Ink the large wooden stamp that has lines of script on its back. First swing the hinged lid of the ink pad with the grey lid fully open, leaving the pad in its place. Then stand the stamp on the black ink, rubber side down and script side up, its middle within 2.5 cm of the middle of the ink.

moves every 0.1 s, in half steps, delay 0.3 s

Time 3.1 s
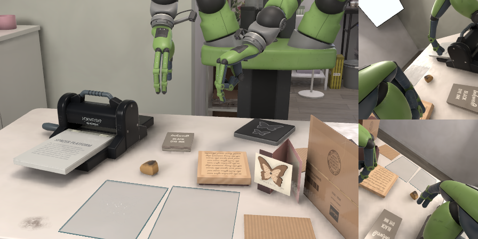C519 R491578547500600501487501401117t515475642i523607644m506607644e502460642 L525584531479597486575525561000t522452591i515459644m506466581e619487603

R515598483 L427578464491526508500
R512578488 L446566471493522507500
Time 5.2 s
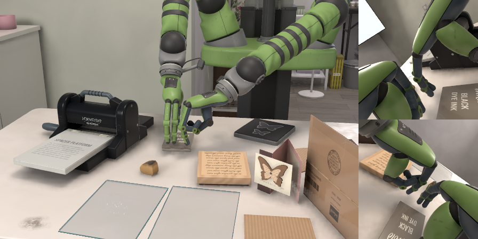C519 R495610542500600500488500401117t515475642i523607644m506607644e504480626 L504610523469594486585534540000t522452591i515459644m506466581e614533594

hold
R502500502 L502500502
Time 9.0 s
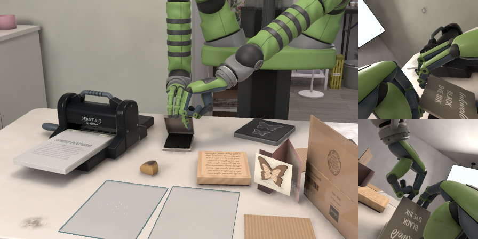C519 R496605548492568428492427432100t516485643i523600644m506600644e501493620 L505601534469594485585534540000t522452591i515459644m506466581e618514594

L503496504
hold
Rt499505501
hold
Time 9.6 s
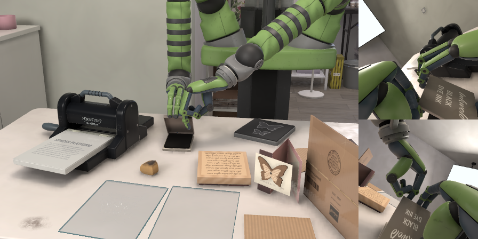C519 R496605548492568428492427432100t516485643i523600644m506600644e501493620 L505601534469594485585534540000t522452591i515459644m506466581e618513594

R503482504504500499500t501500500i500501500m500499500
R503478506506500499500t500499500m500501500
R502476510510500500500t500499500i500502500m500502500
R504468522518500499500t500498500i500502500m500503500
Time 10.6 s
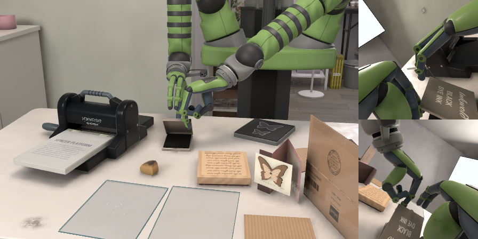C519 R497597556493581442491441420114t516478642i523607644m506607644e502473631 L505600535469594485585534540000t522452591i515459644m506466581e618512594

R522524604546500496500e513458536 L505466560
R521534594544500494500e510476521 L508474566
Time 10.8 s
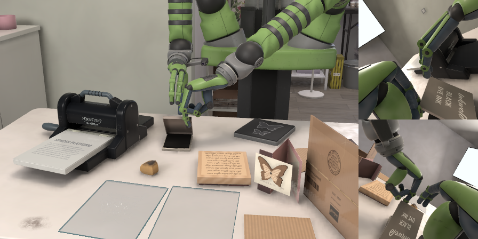C519 R498595564495588453490453412118t516474642i523610644m506610644e503465637 L505599537469594485585535540000t522452591i515459644m506466581e618508595

R520538580538500495500e510488508 L506480570
R516532558530500497500 L508488570
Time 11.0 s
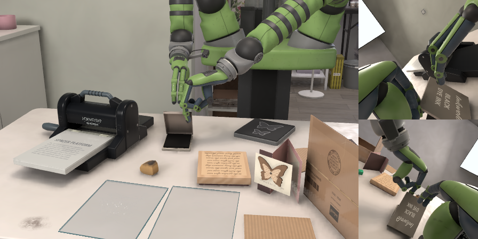C519 R500597574496594466489466407118t516473641i523610644m506610644e504461641 L506596541469594485585535540000t522452591i515459644m506466581e618502597

R513524538520500498500 L508494568
R509518527512500498500 L509502561
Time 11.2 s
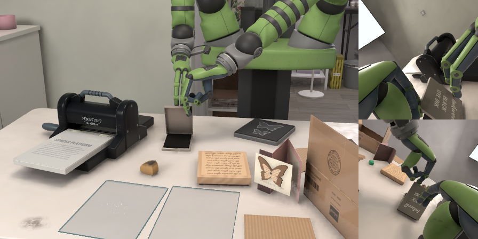C519 R502600583497598478489478403118t516473641i523610644m506610644e505460642 L506594547469594485585535540000t522452591i515459644m506466581e617496599

R508516523508500499500 L511502551
R509520531508500499500 L517484527
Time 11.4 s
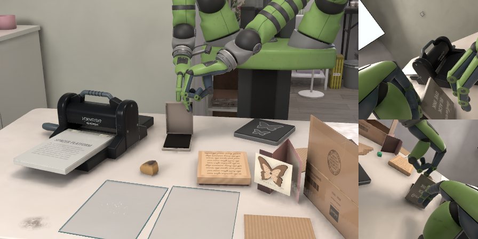C519 R503603588498599487489486402118t516473641i523610644m506610644e506459642 L507593553469594485585535540000t522452591i515459644m506466581e616492601

R511524539510500500500 L531458503
R512524543514500500500 L553438489
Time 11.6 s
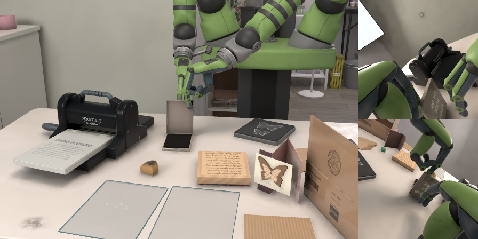C519 R504605590499599490489490401118t516473641i523610644m506610644e506460641 L507593558469594485585535540000t522452591i515459644m506466581e615489603

R512522543516500499500 L573432489
R511516539518500497500 L590436490
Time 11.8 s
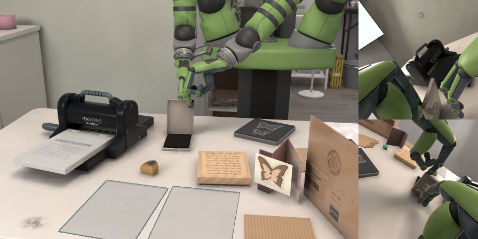C519 R504607593499600492489492401118t516473641i523610644m506610644e506461641 L509592560469594485585535540000t522452591i515459644m506466581e617486604

R510512535518500497500 L596442491
R507504529514500498500 L596452489
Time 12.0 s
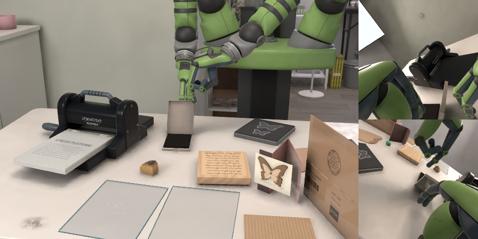C519 R505609597499600496489496401118t516473641i523610644m506610644e506461640 L513587559469594485585535540000t522452591i515459644m506466581e623482604

R507494527 L590462490
R508470523500500500500 L584474493
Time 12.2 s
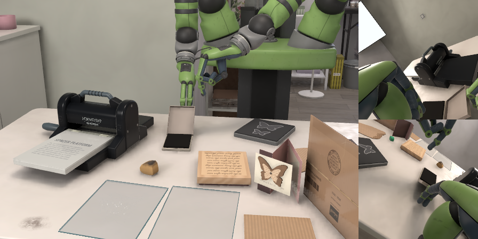C519 R506611601500600502489502401118t516473641i523610644m506610644e506461640 L521581558469594485585535540000t522452591i515459644m506466581e631478605

R507450519494500501500 L574482495
R506456513 L550490497
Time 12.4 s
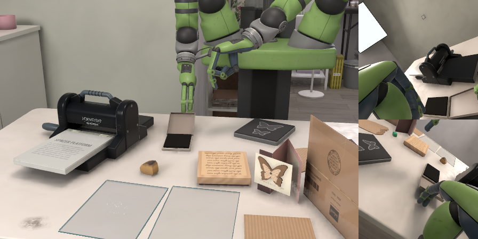C519 R507611603501600506489506401118t516473641i523610644m506610644e507461641 L529577557469594485585535540000t522452591i515459644m506466581e640475605

R503474508496500501500
L506498501
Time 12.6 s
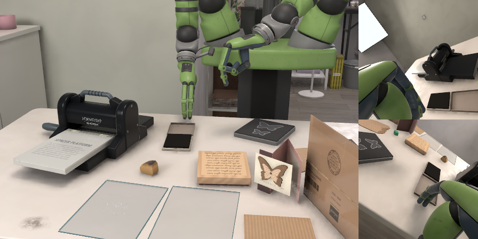C519 R507609605501600506489506401118t516473641i523610644m506610644e507457644 L536575556469594485585535540000t522452591i515459644m506466581e647475605

R500498500
hold
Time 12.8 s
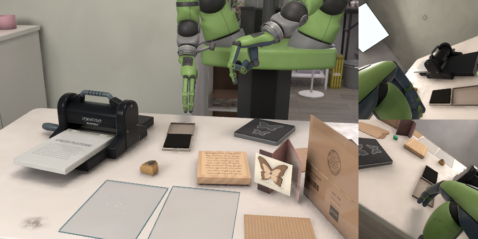C519 R508605606500600504489504401118t516473641i523610644m506610644e507455647 L541574556469594485585535540000t522452591i515459644m506466581e650475606

Li500499500
Lt500500511i499487502m500499505
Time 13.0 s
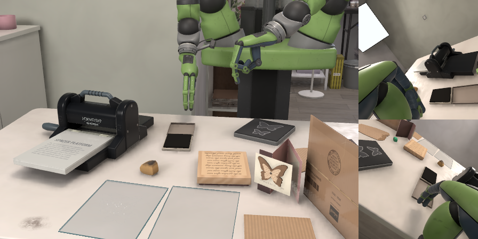C519 R508605606500600503489503401118t516473641i523610644m506610644e507455647 L541574556469594485585534540000t522452591i515459644m506466581e650475605

Lt498516540i497452503m498486529
Lt495549551i500426493m497447549
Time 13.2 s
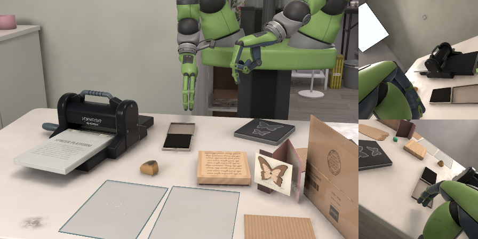C519 R508605606500600503489504401118t516473641i523610644m506610644e507455647 L541574556469594485585534540000t522452591i515459644m506466581e650475605

Lt494583529i504426481m498414539
Lt496581494i508459483m500426516
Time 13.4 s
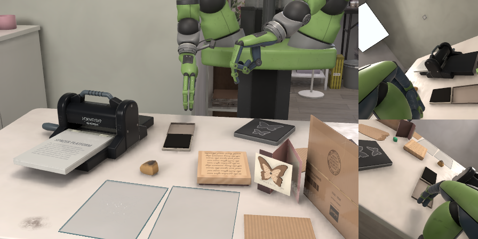C519 R508605606500600504489504401118t516473641i523610644m506610644e507455647 L541574556469594485585534540000t521454607i514441647m506464591e650475605

Lt498549482i508485491m503452496
Lt500520485i505493495m502480495
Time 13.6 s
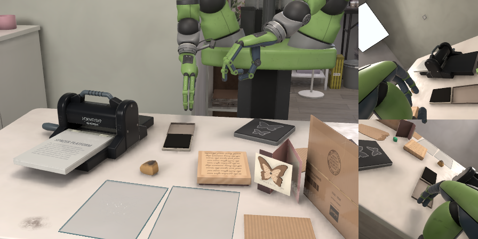C519 R508605606500600504489504401118t516473641i523610644m506610644e507455647 L541574556469594485585534540084t517500644i515386639m503416632e650475605

Lt500505494m502489496
R498492502 L499500496498502498500t500498502i501502502m501501502
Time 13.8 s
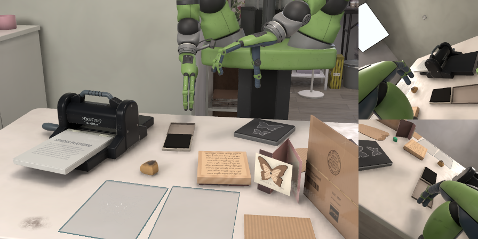C519 R508605606500600504489504401118t516473641i523610644m506610644e507455647 L541574556469594485585534540118t515545630i521371630m504376630e650475605

R486460500498504500500 L493508471491508494500t500496504m500504504
R471422499496508503500 L485516440481514487500i500505504
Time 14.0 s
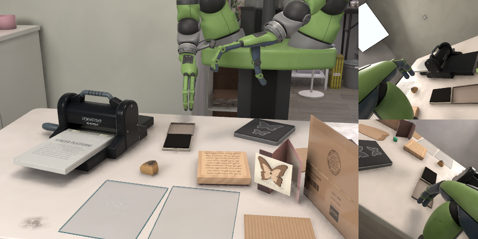C519 R508605606500600504489504401118t516473641i523610644m506610644e507455647 L541574556469594485585534540118t515550625i523367628m506367627e650475605

R457396497494510503500 L479526414475518484500t500497503i500504504m500505504
R449390497494510503500 L477530403471520483500i500504504m500505504
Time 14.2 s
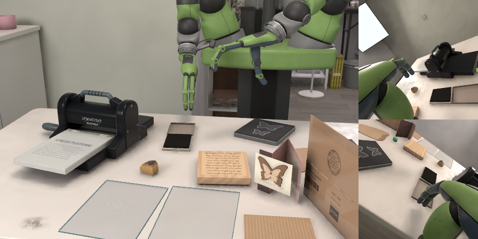C519 R507603606500600503488503401118t516473641i523610644m506610644e507454648 L541575554470594484586534538118t515548628i523370631m506369630e650476605

R434400495492512501500 L477536403471520483500t500498502
R422408493490516502500 L477538406470520481500i500501501m501500500
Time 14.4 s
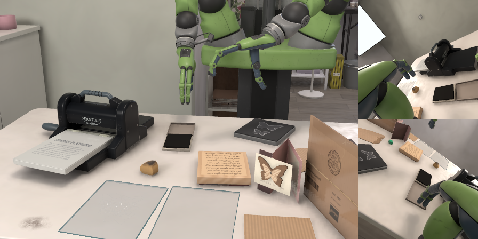C519 R504594605499600502485501401118t516473641i523610644m506610644e506448657 L539577547473594479589532531118t516546629i523372632m506372632e647480602

R408422494490520504500 L477542406470520481500t500497501i500503501m500501500
R401430493489520504500 L475544405468520481500t500498501i500501500
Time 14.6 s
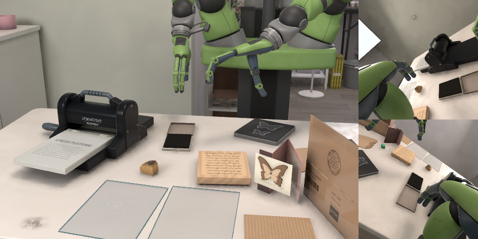C519 R499585605499600500482499402118t516473641i523610644m506610644e504442668 L537580538477593473593530523118t516545631i523375635m506375635e645487598

R397436492489520504500 L477548405468522481500m500501501
R395438492489520504500 L480548408468522481500t499500500i500499499
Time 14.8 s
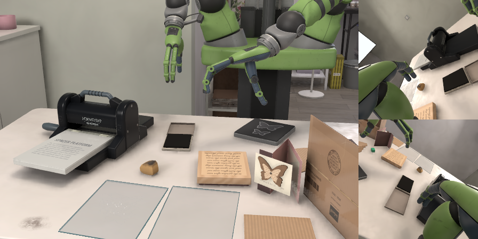C519 R491578604498600496477496403118t516473641i523610644m506610644e502440676 L535583529481592466596525515118t516543631i523376635m506375634e642495595

R395440492489520504500 L482552412473518484500t499500500
R395440492489518504500 L483556416478514488500
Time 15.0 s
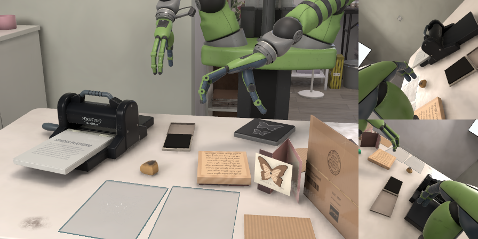C519 R482573603497600493471492405118t516473641i523610644m506610644e499439682 L533588520483590459598521506118t516542632i523376635m506376635e639504592

R395440492489518504500 L482564420480512489500
R401442491490518504500 L483566428480512489500
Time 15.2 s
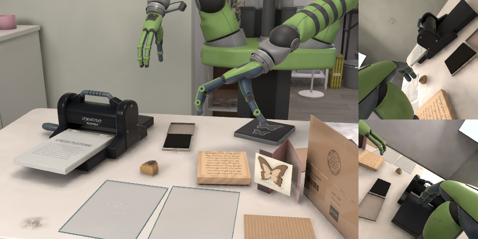C519 R472568602496599490465489407118t516473641i523610644m506610644e497438686 L531592512486587453599516498118t515542632i523376635m506376635e636514590

R432458494494514503500 L491548451484510493500
R465478498 L498526476
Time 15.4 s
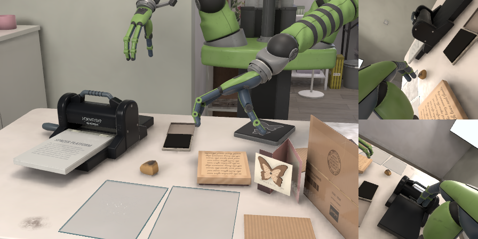C519 R463563601494599487460486409118t516473641i523610644m506610644e495438690 L530597504487585448599512494118t515542632i523376635m506376635e631525590

R492492501498502502500
hold
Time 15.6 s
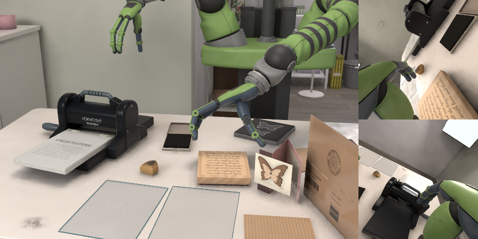C519 R455558600493599485456483412118t516473641i523610644m506610644e494438692 L528603499487582445599508490118t515542632i523376635m506376635e624535591

L500496502
hold
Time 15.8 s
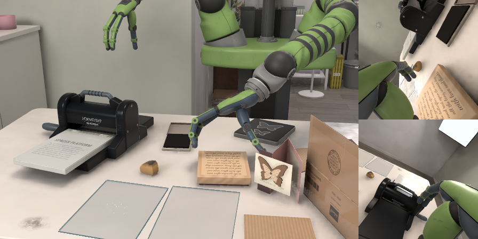C519 R454558600492599485455483412118t516473641i523610644m506610644e494438692 L529604498487582444599508489118t515542632i523376635m506376635e623536592

hold
hold
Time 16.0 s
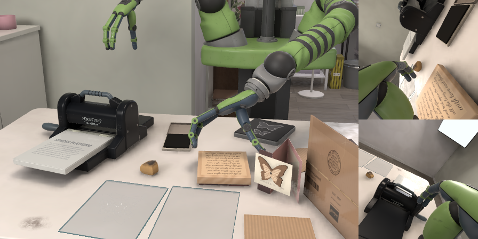C519 R454558600492598484455482412118t516473641i523610644m506610644e494438692 L528604498487581443599508489118t515542632i523376635m506376635e623536592

hold
R504498501
R506498501
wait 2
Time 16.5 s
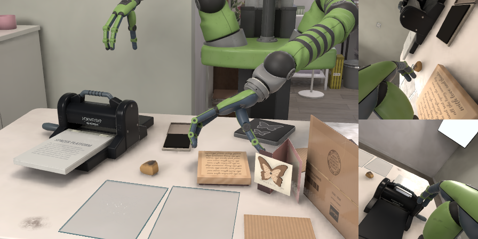C519 R454558600492598484455482412118t516473641i523610644m506610644e494438692 L528604498487581443599508489118t515542632i523376635m506376635e623536592

hold
L500518502
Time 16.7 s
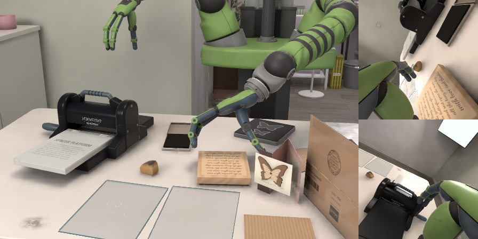C519 R454558600492598484455482412118t516473641i523610644m506610644e495438692 L528604497487581443599508489118t515542632i523376635m506376635e623536592

L500538500
L500550500
L500544500
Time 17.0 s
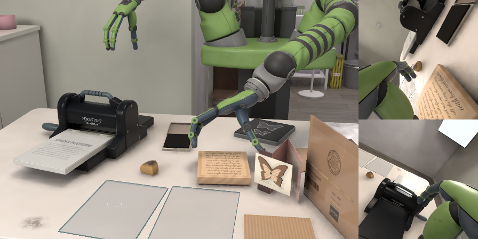C519 R454558600492598484455482412118t516473641i523610644m506610644e495438692 L528604497487581443599508489118t515542632i523376635m506376635e623537592

L502536502
L502530502
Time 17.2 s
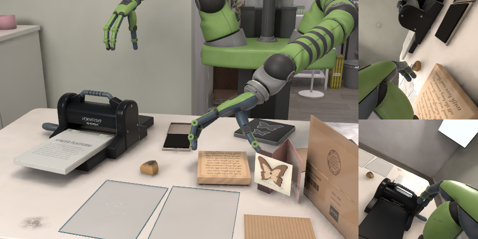C519 R454558600492598484455482412118t516473641i523610644m506610644e495438692 L528608497487581444599508489118t515542632i523376635m506376635e621540592

L502518502
L502508502
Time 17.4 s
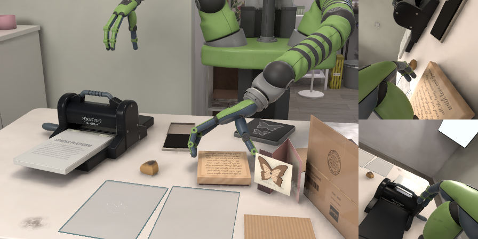C519 R454558600492598484455482412118t516473641i523610644m506610644e495438692 L528612497487581444599508489118t515542632i523376635m506376635e620543593

hold
Lt500499501i500502502m500503502
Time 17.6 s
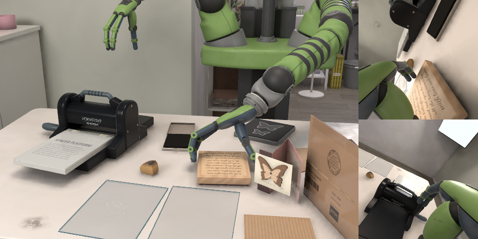C519 R454558600492598484455482412118t516473641i523610644m506610644e495438692 L528614497487581443599508489118t515542632i523376635m506376635e619545594

Lt500493505i500507506m500508506
Lt500489507i500511508m500512508
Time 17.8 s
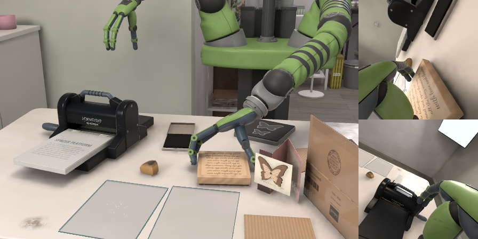C519 R454558600492598484455482412118t516473641i523610644m506610644e495438692 L528615497487581443599508489118t515542632i523376635m506376635e619545594

Li500513506m500512506
Lt500494503i500500499m500499498
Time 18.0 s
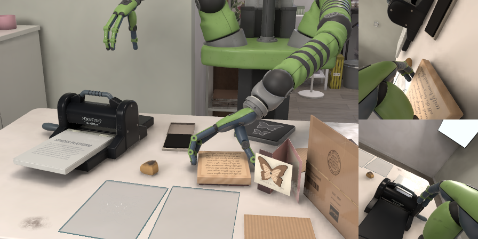C519 R454558600492598484455482412118t516473641i523610644m506610644e495438692 L528615497487581443599508489118t515541633i523377636m506377636e619545594

Lt500503498i500505501m500502499
Lt500492504i499513503m500507501
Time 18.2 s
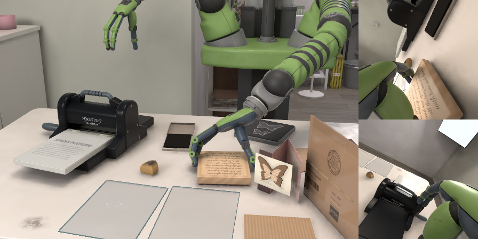C519 R454558600492598484455482412118t516473641i523610644m506610644e495438692 L528615497487581443599508489118t515534638i523383641m506384642e619545594

Lt500480507i499524504m500514502
Lt500475509i499523503m500512501
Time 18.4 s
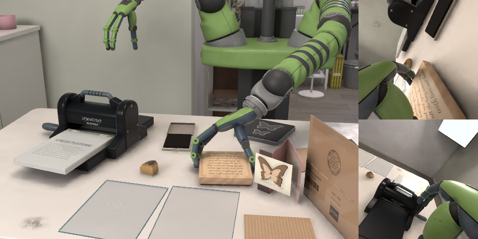C519 R454558600492598484455482412118t516473641i523610644m506610644e495438692 L528615497487581443599508489118t515532639i523384641m506384641e619545594

Lt502475508i499528503m500516502
Lt503469508i499529503m500518502
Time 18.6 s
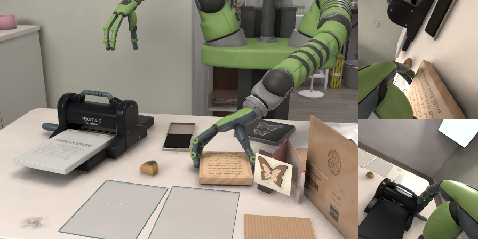C519 R454558600492598484455482412118t516473641i523610644m506610644e495438692 L528615497487581443599508489118t514531639i523389642m506388642e619545594

Lm499517501
L504502501t503468508m499516501
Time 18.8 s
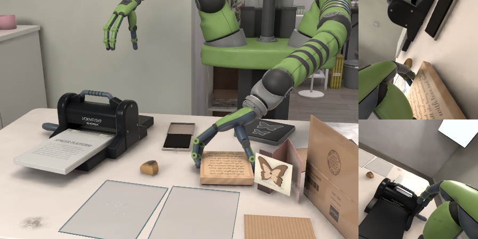C519 R454558600492598484455482412118t516473641i523610644m506610644e495438692 L528615497487581443599508489118t513530640i523390643m506389642e619545594

Lm499518501
hold
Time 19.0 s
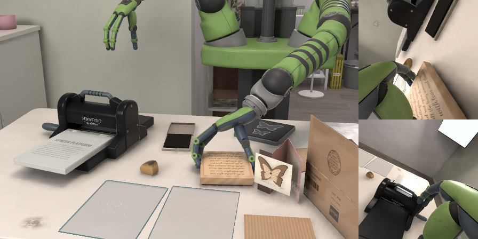C519 R454558600492598484455482412118t516473641i523610644m506610644e495438692 L528615497487581443599508489118t514529640i523390643m507390643e619545594

hold
L500480502500498502500
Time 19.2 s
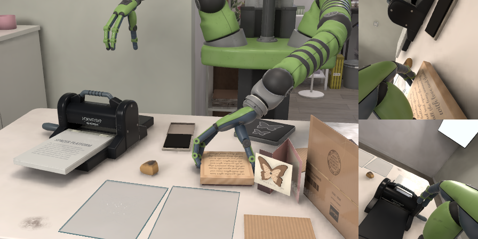C519 R454558600492598484455482412118t516473641i523610644m506610644e495438692 L528614497488581443599507489118t514526641i523388643m507388643e619545594

L499456504
L494436509500498502500
L489432520500496502500
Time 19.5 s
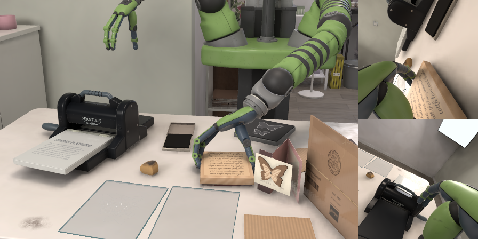C519 R454558600492598484455482412118t516473641i523610644m506610644e495438692 L528614497488582443599507489118t514526641i523388643m507388643e619544594

L471448546500492500500t500473506m499520500
L457468566500486500500
